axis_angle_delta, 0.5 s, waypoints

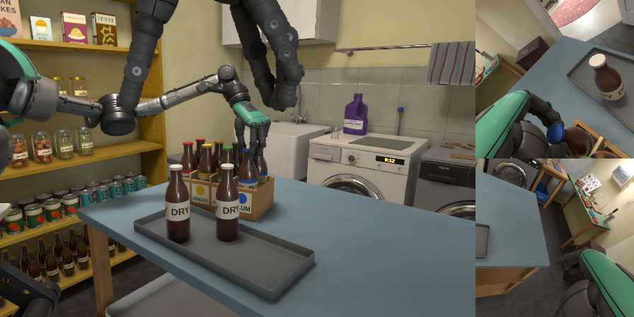R 400 -300 356, 0 0 -100, 100 0 0, 96, tips 15 -12 123, 21 106 124, 4 106 125, -13 107 122, -28 104 102. L 595 218 175, 1 -1 -100, -41 91 -1, 17, tips 15 -27 124, 23 -59 126, 7 -58 125, -10 -43 56, -22 -42 51. Base. Camera 359 -559 368, 25 94 -25, 97 -25 1

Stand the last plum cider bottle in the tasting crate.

right position: -0.1 0.0 0.0
left position: 0.0 0.0 0.1; rotation: 0.45 0.89 0.02 0.5; gripper: 3.6; thumb: -0.4 1.6 0.0; index: 0.0 -0.4 0.0; middle: 0.1 -0.5 0.0; ring: 0.1 0.1 0.0; little: 0.0 0.0 0.0
base: 0.0 0.0 0.0
